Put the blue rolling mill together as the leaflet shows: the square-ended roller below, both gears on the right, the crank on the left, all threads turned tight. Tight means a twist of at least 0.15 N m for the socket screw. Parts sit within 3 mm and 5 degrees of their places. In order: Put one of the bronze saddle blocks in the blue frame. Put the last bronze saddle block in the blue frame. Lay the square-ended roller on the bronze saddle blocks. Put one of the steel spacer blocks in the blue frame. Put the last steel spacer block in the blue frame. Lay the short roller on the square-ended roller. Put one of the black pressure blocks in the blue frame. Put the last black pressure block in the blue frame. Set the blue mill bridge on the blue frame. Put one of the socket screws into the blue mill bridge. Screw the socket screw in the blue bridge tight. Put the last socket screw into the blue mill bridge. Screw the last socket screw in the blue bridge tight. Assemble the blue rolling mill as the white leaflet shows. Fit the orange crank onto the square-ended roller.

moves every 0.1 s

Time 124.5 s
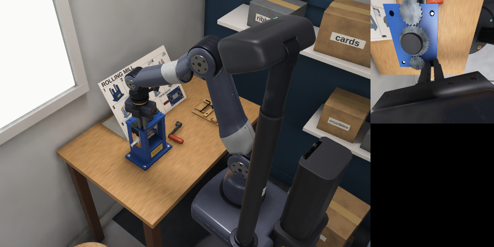C543 R453738504500600501588500453011e512632465

R500500500500556500500
R500500500500556501500
R499500500500556501500
R499500500500555500500
R499500500501555500500
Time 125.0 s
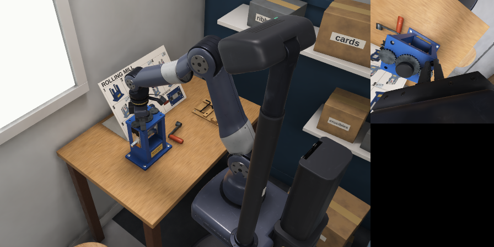C543 R453738504501600500503500400011e511633465

R499500501501555501500
R499499501501556501500
R499499501501555501500
R499499501501555501500
R500499501501555501500
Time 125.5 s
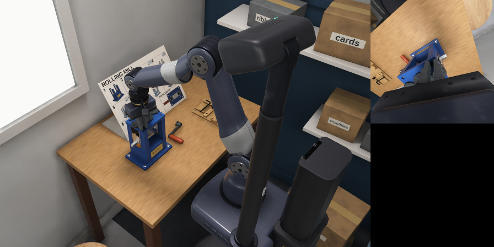C543 R453738503501600500415501448011e511633465

R500499502501555501500
R500499502501556501500
R500499502501556501500
R500499502501555500500
R501499502501556500500
